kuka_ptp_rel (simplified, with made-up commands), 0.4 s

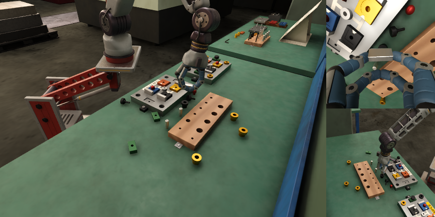R joints 43 31 104 -15 48 -37, 643 -402 100, -16 -12 -98, 98 8 -17, 37, tips 18 -26 146, 18 27 146, -18 5 140, -18 -5 140. Torso joints 414. Base. Camera 553 -1070 503, -1 79 -61, 100 3 2

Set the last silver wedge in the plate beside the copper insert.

PTP_REL {A1 -7.13, A2 -8.76, A3 17.83, A4 -13.52, A5 -6.25, A6 47.08}
GRIP(21.5)
